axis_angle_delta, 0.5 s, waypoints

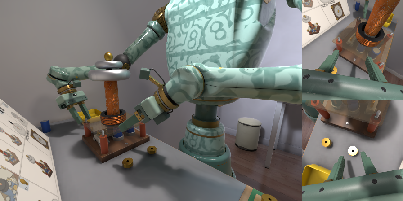R 478 -289 836, -28 38 -88, 81 59 0, 41. L 401 -4 888, 38 -70 -60, -89 -45 -4, 68. Base. Camera 589 339 1046, -59 -77 -23, -79 61 -2

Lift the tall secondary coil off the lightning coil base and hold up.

right position: 0.0 0.0 0.0
left position: -3.4 -5.9 5.7; rotation: -0.86 -0.44 0.26 28.0
base: 0.0 0.0 0.0
